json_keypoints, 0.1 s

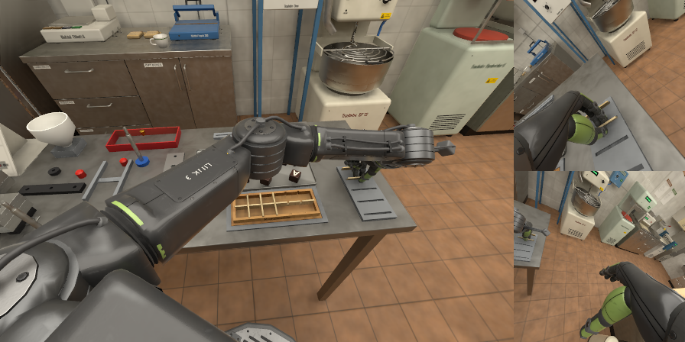R 390 -413 348, 0 0 -100, 100 0 0, 96, tips 15 -12 123, 21 106 124, 4 106 125, -13 107 122, -28 104 102. L 600 -50 25, 0 0 -100, -85 -53 0, 4, tips 14 -36 125, 24 -55 126, 6 -55 126, -10 -40 66, -22 -39 60. Base. Head 27 47. Camera 92 32 485, 62 31 -73, 45 -89 0
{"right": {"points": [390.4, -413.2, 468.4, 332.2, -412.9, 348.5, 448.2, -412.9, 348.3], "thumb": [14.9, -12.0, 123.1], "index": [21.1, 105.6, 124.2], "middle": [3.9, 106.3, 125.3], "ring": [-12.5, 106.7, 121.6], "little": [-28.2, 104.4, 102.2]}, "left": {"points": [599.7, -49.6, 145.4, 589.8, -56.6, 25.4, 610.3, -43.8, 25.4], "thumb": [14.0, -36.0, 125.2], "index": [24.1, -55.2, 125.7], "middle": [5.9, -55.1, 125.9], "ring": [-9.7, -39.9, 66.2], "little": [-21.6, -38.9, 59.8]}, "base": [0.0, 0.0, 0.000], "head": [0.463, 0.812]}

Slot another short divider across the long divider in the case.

{"right": {"points": [391.3, -412.8, 468.2, 333.2, -412.6, 348.3, 449.2, -412.6, 348.1]}, "left": {"points": [600.4, -48.8, 143.2, 592.2, -54.3, 23.2, 609.2, -43.7, 23.3], "thumb": [14.8, -42.3, 125.1], "index": [24.0, -50.5, 125.6], "middle": [5.9, -51.0, 125.8], "ring": [-9.7, -40.1, 65.4], "little": [-21.5, -38.9, 59.9]}, "base": [0.1, 0.0, 0.000]}
